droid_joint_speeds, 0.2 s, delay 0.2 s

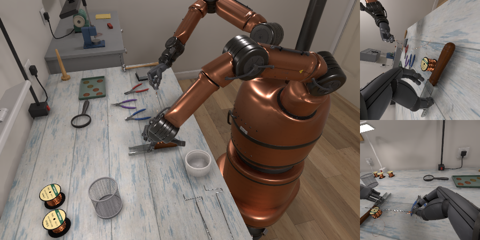R joints 58 52 51 112 30 -1 -37, 532 -154 123, 7 80 -59, 98 -17 -11, 0, tips 13 36 104, 15 44 105, 5 37 55, -8 35 49. L joints -4 64 -19 73 -120 -48 30, 609 91 31, 35 -8 -93, 8 100 -5, 41, tips 13 -12 104, 20 -66 105, 5 -66 105, -8 -34 55. Torso joints 55. Camera 648 746 683, -19 -75 -64, -97 24 0

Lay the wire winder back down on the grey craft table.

[0.00, 0.00, 0.00, 0.00, 0.00, 0.00, 0.00, 1.00, 0.000, 0.000, 0.000, 0.000, 0.000, 0.000, 0.000, 0.000, 0.000, 0.000, 0.000, 0.000, -0.04, -0.08, -0.04, 0.02, -0.03, -0.05, 0.06, 0.45, 0.000, 0.000, 0.000, 0.000, 0.000, 0.000, 0.000, 0.000, 0.000, 0.000, 0.000, 0.000, 0.000]
